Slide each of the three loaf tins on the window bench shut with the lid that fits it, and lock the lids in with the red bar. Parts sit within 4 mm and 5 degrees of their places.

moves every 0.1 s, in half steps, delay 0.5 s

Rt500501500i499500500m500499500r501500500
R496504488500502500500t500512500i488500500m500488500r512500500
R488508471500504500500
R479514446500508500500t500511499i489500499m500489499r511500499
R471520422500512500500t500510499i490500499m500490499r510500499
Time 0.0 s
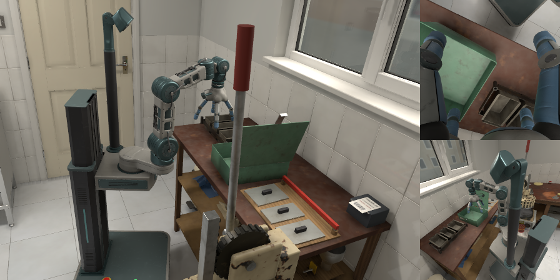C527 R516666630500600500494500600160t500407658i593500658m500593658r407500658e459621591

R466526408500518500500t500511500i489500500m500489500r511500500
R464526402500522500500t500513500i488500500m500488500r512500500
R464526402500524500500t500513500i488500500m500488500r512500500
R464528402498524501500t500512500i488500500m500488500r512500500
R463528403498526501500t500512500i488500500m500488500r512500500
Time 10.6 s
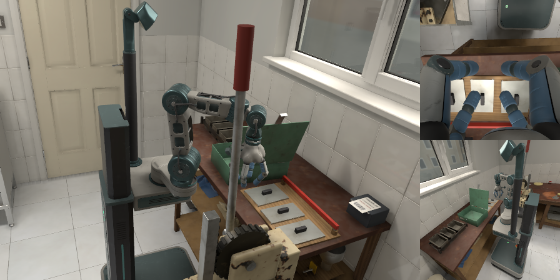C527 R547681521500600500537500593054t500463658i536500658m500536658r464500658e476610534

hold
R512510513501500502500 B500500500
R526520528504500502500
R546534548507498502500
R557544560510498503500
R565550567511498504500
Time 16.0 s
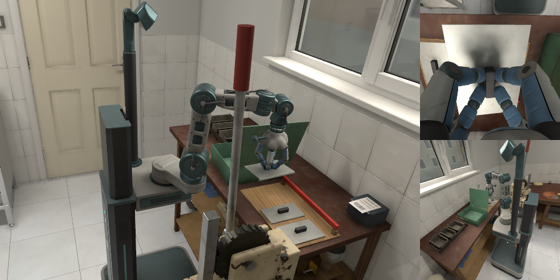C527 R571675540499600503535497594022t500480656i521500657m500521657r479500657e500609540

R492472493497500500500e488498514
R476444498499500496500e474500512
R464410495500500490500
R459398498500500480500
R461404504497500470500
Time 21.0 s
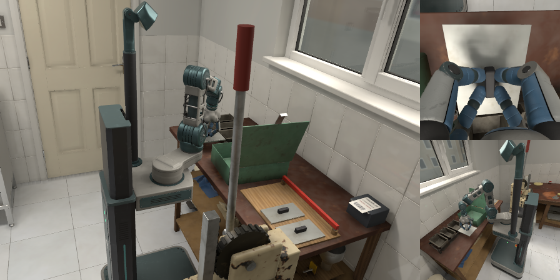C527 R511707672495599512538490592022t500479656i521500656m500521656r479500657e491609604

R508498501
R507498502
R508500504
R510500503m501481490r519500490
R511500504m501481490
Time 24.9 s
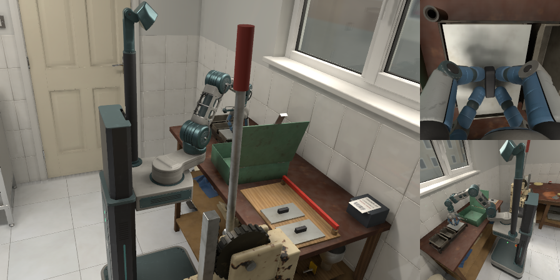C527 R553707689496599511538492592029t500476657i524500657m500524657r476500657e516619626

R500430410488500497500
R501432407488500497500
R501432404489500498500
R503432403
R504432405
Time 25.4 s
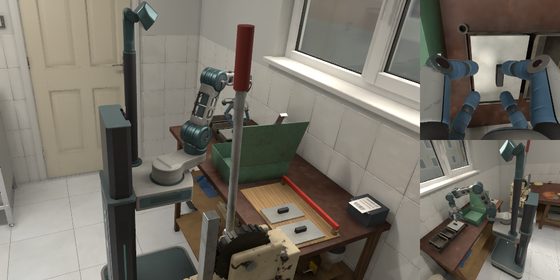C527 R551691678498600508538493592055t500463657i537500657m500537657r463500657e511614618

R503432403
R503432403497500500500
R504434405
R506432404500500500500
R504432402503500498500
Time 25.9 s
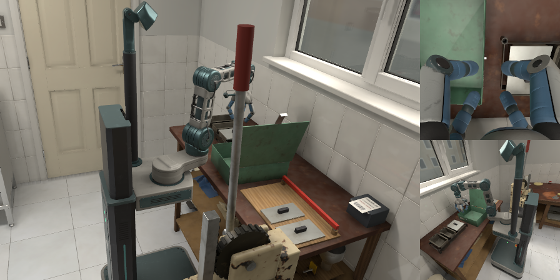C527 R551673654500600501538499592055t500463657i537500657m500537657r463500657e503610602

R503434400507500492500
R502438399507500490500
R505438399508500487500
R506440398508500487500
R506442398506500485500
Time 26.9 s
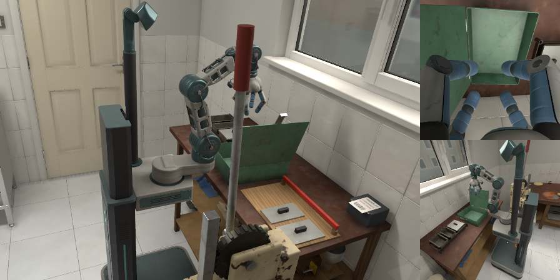C527 R553640603512599510537486592055t500463657i537500657m500537657r463500657e489611573

R524498388490502497500
R526516391490500500500
R531534395489500506500
R532550399491502512500
R536564411492502516500e535492487
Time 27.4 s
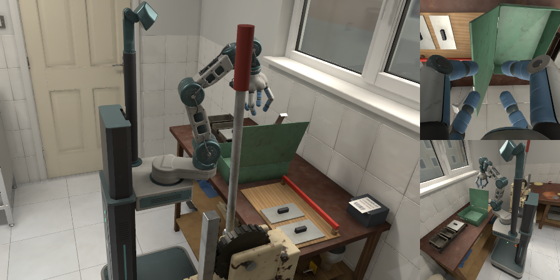C527 R557629575523597510537482591055t500463657i537500657m500537657r463500657e487612564

R540574420494500519500
R545580427496500521500
R547586430497502522500
R551588435498502517500
R553588441499500508500
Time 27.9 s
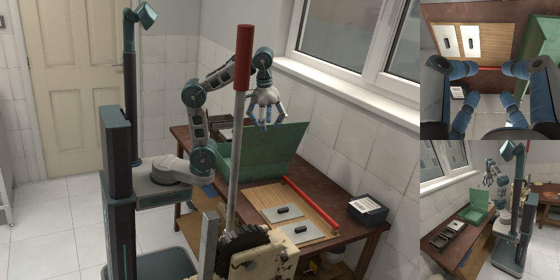C527 R564636548518598503538490592055t500463657i537500657m500537657r463500657e491610556

R554588442500500503500
R553588443
R557590445
R555590447
R556590448502500499500
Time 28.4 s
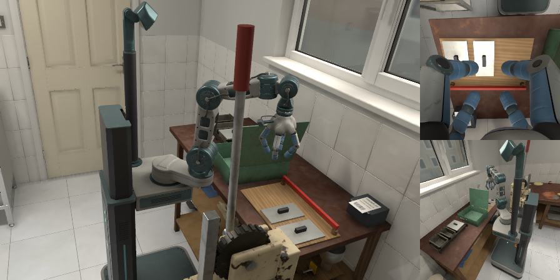C527 R575657530501600500539499592055t500463657i537500657m500537657r463500657e506609550

R558590447506500501500
R556584451510500503500
R548576457512500503500
R542566466515500504500
R535566469515502504500
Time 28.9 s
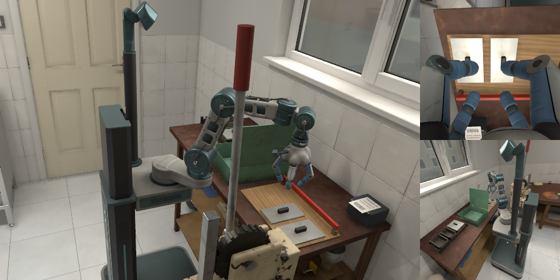C527 R589680515499600501539499592055t500463657i537500657m500537657r463500657e521612542

R527572472512502503500e549580439
R521566482508500501500e535568457
R514548492e519536476
R507528500e502504493
hold
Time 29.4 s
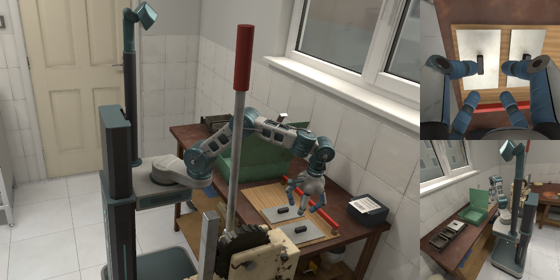C527 R600698505495599510538493592055t500463657i537500657m500537657r463500657e539625527

R500502500
R501500502500500500500
hold
hold
hold
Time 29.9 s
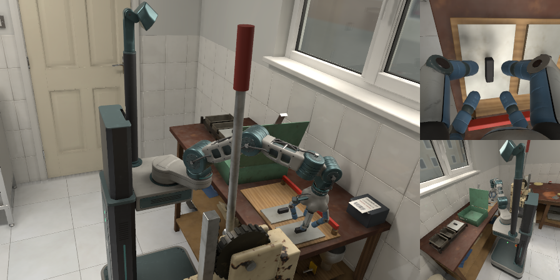C527 R605712501493598516539488591055t500463657i537500657m500537657r463500657e547638518

R501514504t500504500i496500500m500496500r504500500
R499530506
R498542507t500504500r504500500
R498544507t500504500i496500500m500496500r504500500
R498536507t500504500i496500500m500496500r504500500
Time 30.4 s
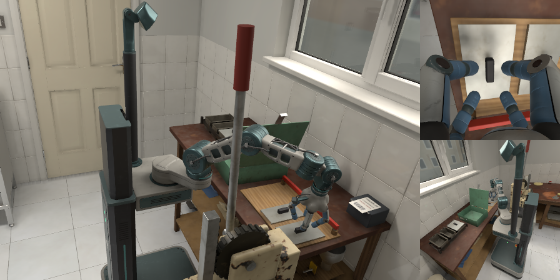C527 R605712501493598516539488591055t500463657i537500657m500537657r463500657e546638518

R498524504t500504500i496500500m500496500r504500500
R498512501t500504500i496500500m500496500r504500500
Rt500504500i496500500m500496500r504500500
Rt500504500i496500500m500496500r504500500
Rt500504500i496500500m500496500r504500500
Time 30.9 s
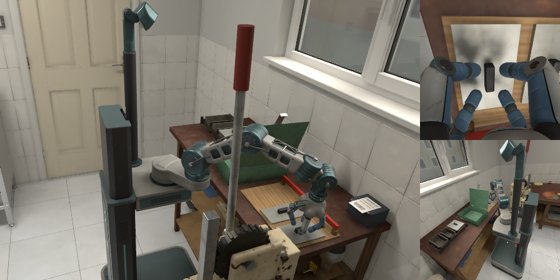C527 R605720502493598516539488591046t500468657i533500657m500533657r468500657e546637519

R500500500t500504500i496500500m500496500r504500500
Rt500504500i496500500m500496500r504500500
Rt500499500i496500500m500496500r504500500
Rt500501500i499500500m500499500r501500500
Rt500506497i492500496m500492496r508500496
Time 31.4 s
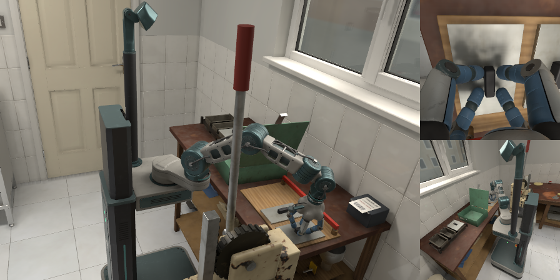C527 R604723503493598516539488591032t500475657i526500657m500526657r475500657e546637519

Rt500512495i484500492m500485492r515500492
Rt500514493i480500489m500480489r520500489
R498486501i481500490m500481490
R497464502m500482491r518500491
R488436507496500498500i482500491
R475410516492500496500
R459398525485500494500t500511495
R449398533480500493500
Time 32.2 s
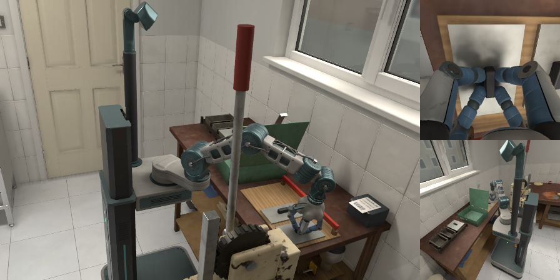C527 R604723503493598516539488591023t500479656i522500656m500522656r479500656e546637519

R443402537481500494500
R440402537488500497500
R439402535494500499500
R442404536
R441404539
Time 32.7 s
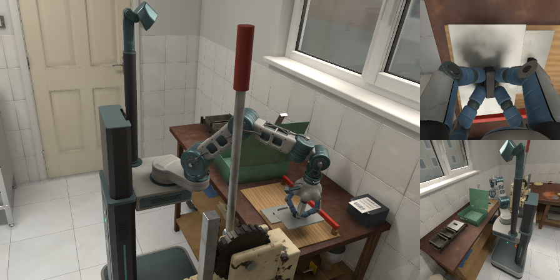C527 R598703507497600508539493592023t500479656i521500656m500521656r479500656e537625525

R443404540500500503500
R443404540498500501500
R444406542500500500500
R444406542500500493500
R443408545497500480500
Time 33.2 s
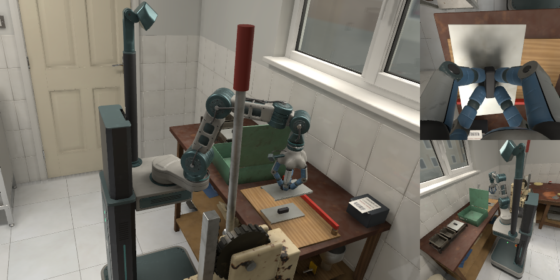C527 R585681515501600500539499592023t500479656i521500656m500521656r479500656e516612538

R445412546496500471500
R448418544497500465500
R452422546498500464500
R451420549498498464500
R447422559500498470500
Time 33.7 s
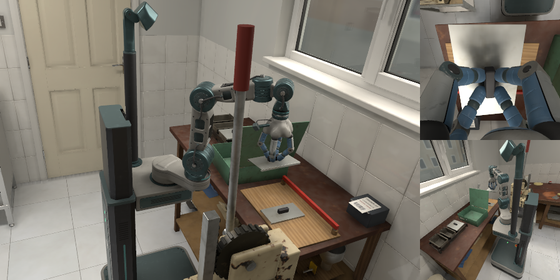C527 R569654526506600499539499592023t500479656i521500656m500521656r479500656e500609545

R445430571504498479500
R447446582509498488500
R450466594512498496500
R454488602516496501500
R457506607518496504500
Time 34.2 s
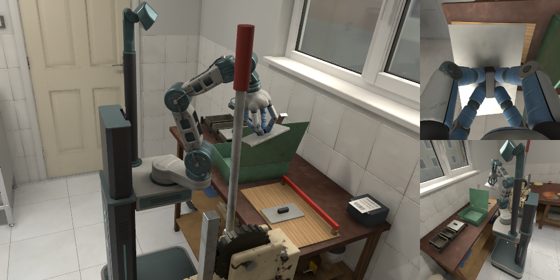C527 R556633538537593496536490593023t500479656i521500656m500521656r479500656e476614551

R459518605518496507500
R463528607517494510500
R467538607516494515500
R470544604513496520500
R474548602508496524500
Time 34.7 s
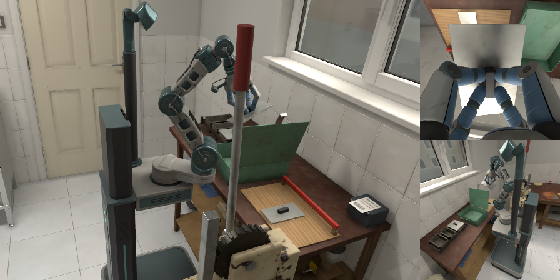C527 R544623559544590503534480592023t500479656i521500656m500521656r479500656e469620556

R475550604503496528500
R476552602497498530500
R476554602492498529500
R475556604488498527500
R474556602485498524500
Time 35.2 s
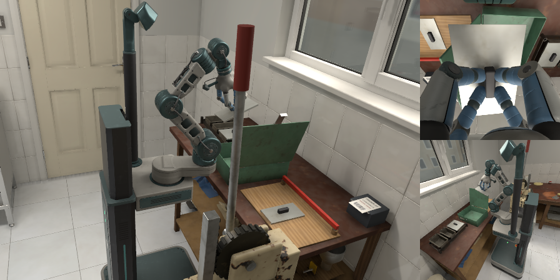C527 R533632589534593517534471590023t500479656i521500656m500521656r479500656e466625560

R472556603484500519500
R469556603485500516500
R469556603488500511500
R471556602495500506500
R468554601498500504500
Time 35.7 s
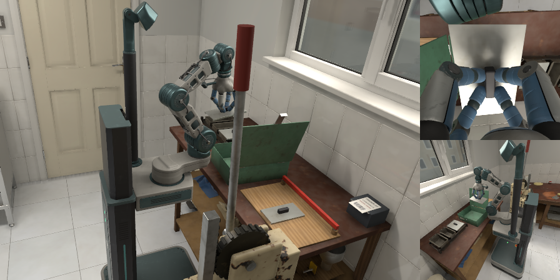C527 R526646615511599511538486591023t500479656i521500656m500521656r479500656e470621569

R467554599
R465554601
R464554599
R461554599
R461554599
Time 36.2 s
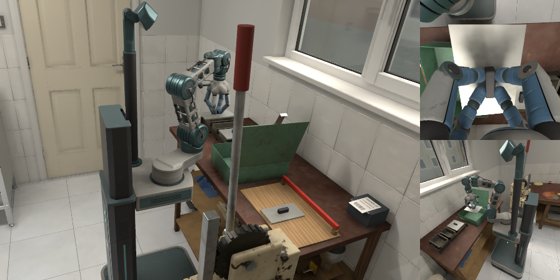C527 R518659638501600500539500592023t500479656i521500656m500521656r479500656e476614583

R462554600i482499491r517499491
R461554599i482499491r517499491
R458554598i482499491r517499491
R458554598i482499491r517499491
R458554598506498501500i482499491r517499491
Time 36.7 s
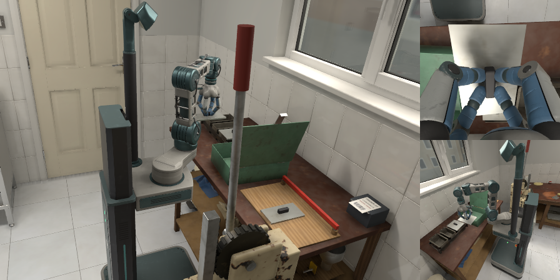C527 R508674666500600499539501592023t500479656i521500656m500521656r479500656e480610598

R458554598510498503500i482499491r517499491
R459554595514500505500i482499491r517499491
R462554596516500505500i482499491r517499491
R471554589514500505500i482499491r517499491
R485550576511500504500i482499491r517499491
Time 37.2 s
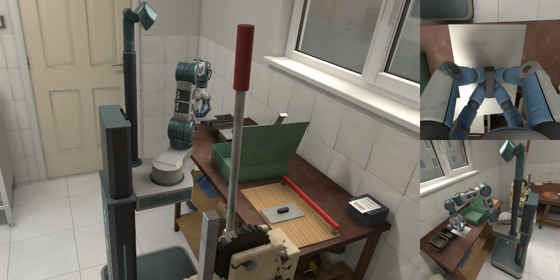C527 R498688692500600499539501592023t500479656i521500656m500521656r479500656e481610621

R500542560i482499491r517499491
R511530539i482498491r517498491
R514520519i482498491r517498491
Ri482498491r517498491
R506502501i482498491r517498491
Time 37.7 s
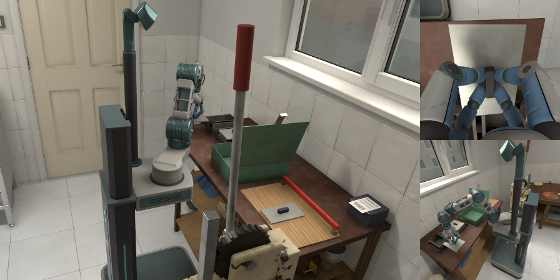C527 R489700714497600508538494592023t500479656i521500656m500521656r479500656e480616639

Ri482498491r517498491
Ri482498491r517498491
Ri482498491r517498491
R504500502i482498491r517498491
R508502504498500501500i482498491r517498491
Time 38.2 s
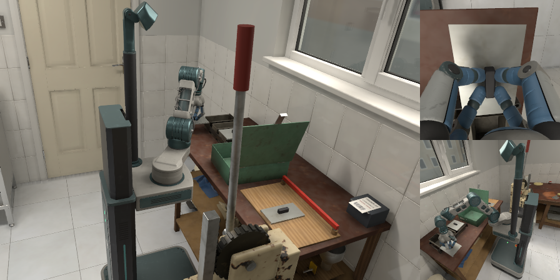C527 R490707723496599511539492592023t500479656i521500656m500521656r479500656e482622647

R510502503497500500500i482498491r517498491
R508500501i482498491r517498491
R505498504i482498491r517498491
R507500502i482498491r517498491
R510500503i482498491r517498491
R508498501i482498491r517498491
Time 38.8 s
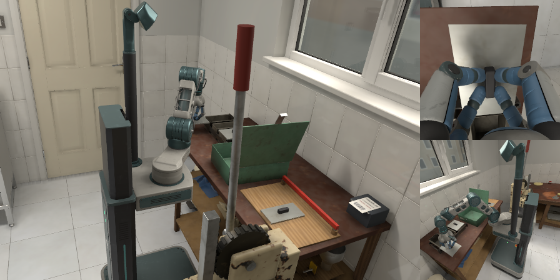C527 R491707723496599511539492592023t500479656i521500656m500521656r479500656e483622648

R508498504i482498491r517498491
R509498506i482498491r517498491
R511500504i482498491r517498491
R511500502i482498491r517498491
Ri482498491r517498491
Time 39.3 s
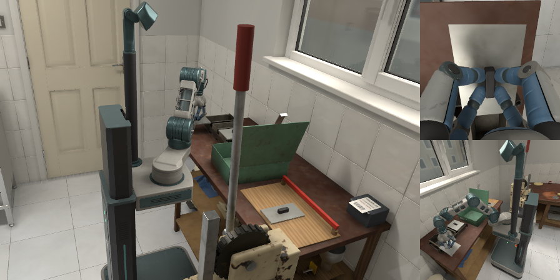C527 R493708724496599510539493592023t500479656i521500656m500521656r479500656e484623649

R503498500i482498491r517498491
Ri482498491r517498491
Ri482498491r517498491
Ri482498491r517498491
R506498501i482498491r517498491
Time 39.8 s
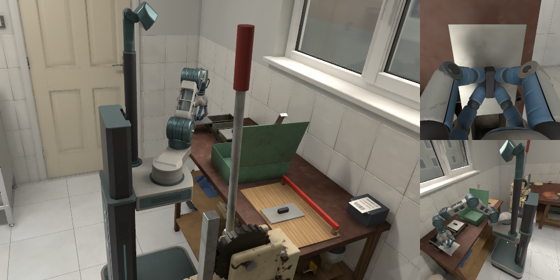C527 R495708725496599510539493592023t500479656i521500656m500521656r479500656e485624650

R518498507i482498491r517498491
R536500515i482498491r517498491
R558500524i482498491r517498491
R576500528502500499500i482498491r517498492
R588498534504500492500i482498491r517498492
R589498536506500485500i482498491r517498491
R579496533508500484500i482498491r518498491
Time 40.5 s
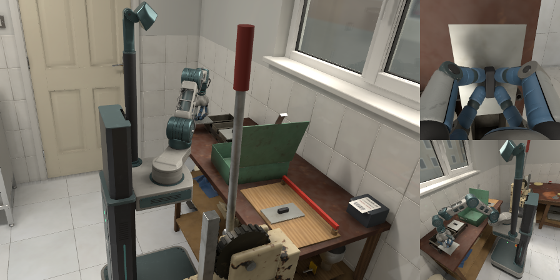C527 R497707726496599510539492592023t500479656i521500656m500521656r479500656e486625651

R569496529508500484500i483498491r517498491
R560496523506500485500i483498492r518498491
R544496519504500489500i483498491r517498491
R531496515i483498492r517497491
R522496509i483497492r517497491
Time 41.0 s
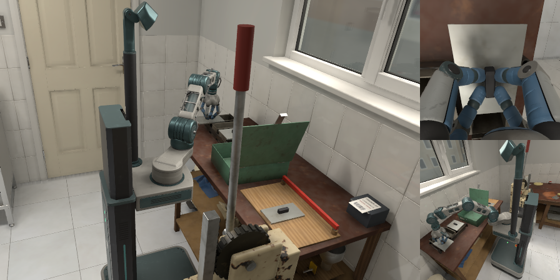C527 R516707734500599512538489592023t500479656i521500656m500521656r479500656e495634658

R510496503504500495500i483497492r517497491
R503496500i483497492r517497491
Ri483497492r517497491
Ri483497492r517497491
R500498500500500500500t500509496i485498493m500485493r515498493
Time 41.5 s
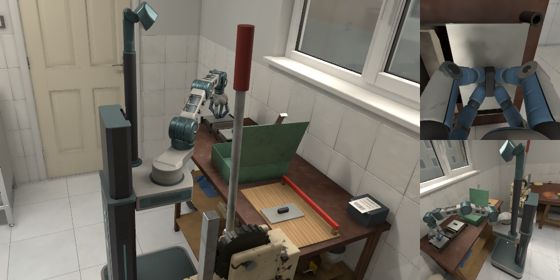C527 R530707739508599515537483591023t500480656i521500656m500521656r479500656e499643662

Rt500504498i494499497m500494497r506499497
R501500502t500499500i501500500m500501500r499500500
Rt500497500i503500500m500503500r497500500
R500498500t500495500i504500500m500505500r495500500
R496482495t500487500i513500500m500513500r486500500
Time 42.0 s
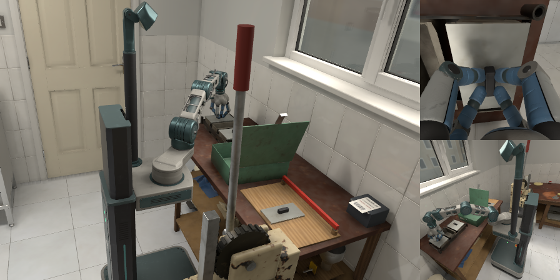C527 R532707740510598516537482591023t500480656i521500656m500521656r479500656e499643662

R490462487t500485501i516500501m500515501r485500501
R493442463498500501500t500490501i511500501m500510501r490500501
R498430437497500502500t500497501i504500501
R508432414494500505500m500499500
R514442402488500507500m500499500e500442440
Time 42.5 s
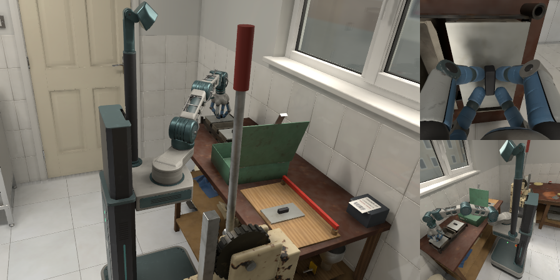C527 R532707740510598516537482591029t500476656i524500656m500525657r476500657e499643663

R516450398484500509500
R514452398484500509500
R520452396486502508500
R520452396486500508500
R518452397490500507500
